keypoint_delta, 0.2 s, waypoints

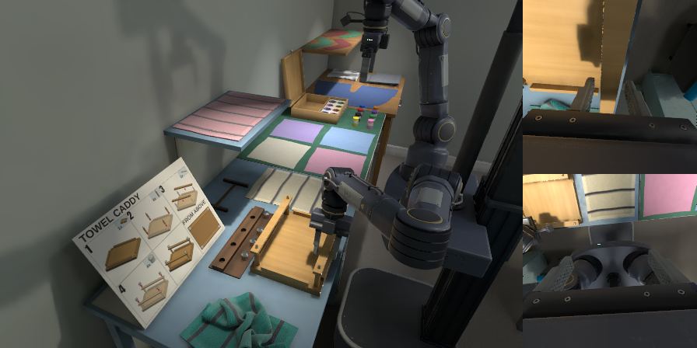R 325 277 1005, 0 100 0, 42 0 91, 110. L 185 701 667, -12 95 -28, 91 0 -41, 44. Base. Camera 794, 0 54 84, 100 0 0

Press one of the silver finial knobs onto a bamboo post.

R500500500500500500500500500 L500498500499500499499500499 B500500500
